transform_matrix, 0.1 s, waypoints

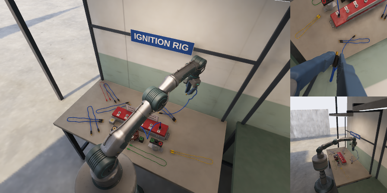R 575 -489 389, 2 5 -100, 91 41 4, 12. Base. Camera -274 -226 1179, 70 4 -71, 7 -100 2
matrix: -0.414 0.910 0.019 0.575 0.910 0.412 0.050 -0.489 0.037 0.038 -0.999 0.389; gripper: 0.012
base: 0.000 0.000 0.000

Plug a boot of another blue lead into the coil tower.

matrix: -0.415 0.909 0.018 0.567 0.908 0.414 0.063 -0.505 0.050 0.042 -0.998 0.392; gripper: 0.000
